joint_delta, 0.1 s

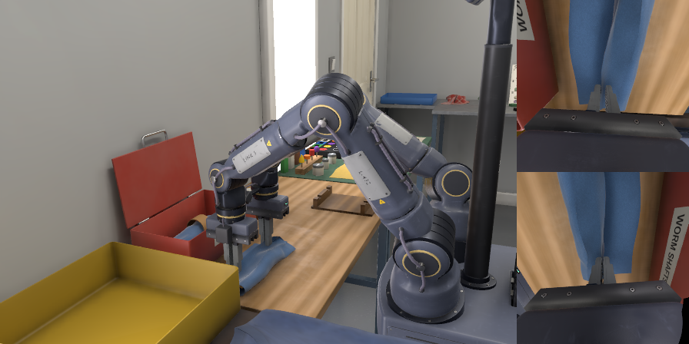R joints -20 59 35 75 -46 75 -24, 461 105 45, 0 1 -100, 100 0 0, 2. L joints 5 27 4 98 -27 58 -76, 469 256 41, 0 0 -100, -100 0 0, 9. Torso joints 421. Camera -61 1112 560, 45 -85 -28, -89 -46 -4

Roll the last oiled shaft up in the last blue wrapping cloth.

R499503499495500502498516 L502501501498503500497508
